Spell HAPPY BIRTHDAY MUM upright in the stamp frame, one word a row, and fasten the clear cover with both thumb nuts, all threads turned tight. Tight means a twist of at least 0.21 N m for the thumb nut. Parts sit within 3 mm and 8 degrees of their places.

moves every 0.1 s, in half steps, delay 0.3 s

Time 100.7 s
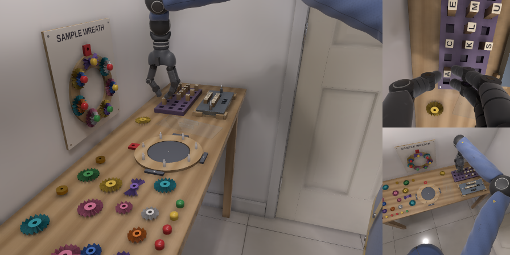C526 R471601536501600500596499471016t500480677i515519678m485519678e576492508

R501500497t500505500i500495500
Rt500499500i500495500m500499500
Rt500502499i500498499m500498499
Rt500506497i500497498m500496498
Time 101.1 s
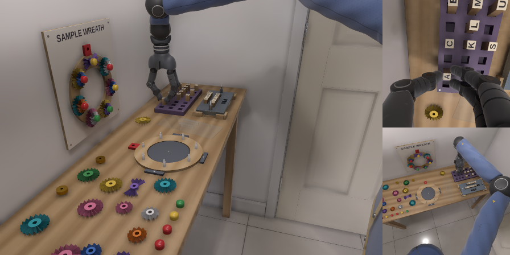C526 R472604536501600500596499471011t500482677i515516678m485516678e576494508

R499494498
R499478498t500505498i500498499m500498499
R501460497t500504499m500497499
R506448498501500502500i500497499
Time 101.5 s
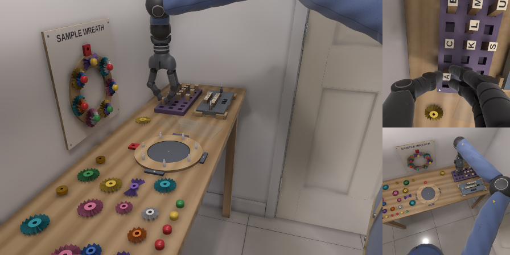C526 R472605537501600500596499471009t500483676i515515678m485515678e576494509

R515448501
R540464509499500503500
R566482516497500503500e568492528
R586492524496500506500t500505498m500496499
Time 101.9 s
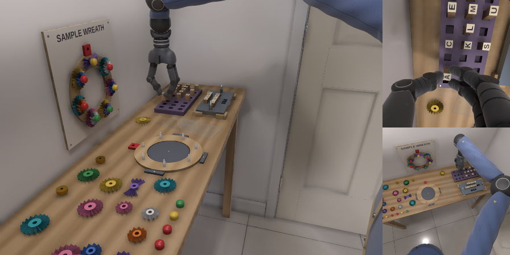C526 R472598537500600501596500471009t500484676i515515678m485515678e577490508

R593494525496500506500i500496499
R596498524494500507500
R594496525494500507500m500495498
R594496525495500504500
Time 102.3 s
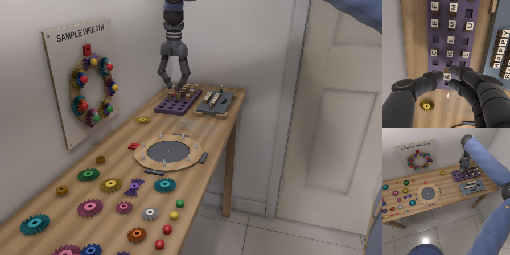C526 R485593541497600499596502471009t500484676i515515678m485515678e593487514

R594496525495500504500e597512520
R592496524496500506500e597512515
R589498522496500506500
R575498519495500504500
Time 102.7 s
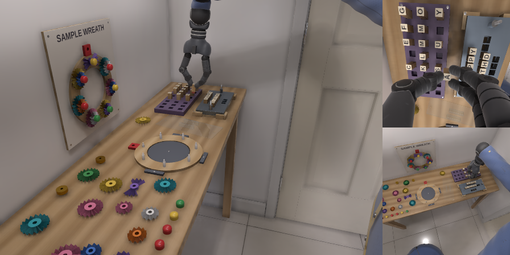C526 R506593547493600496595506471008t500484676i515514678m485515678e618490521

R559502516497500503500
R540510509
R522516502
R509518501
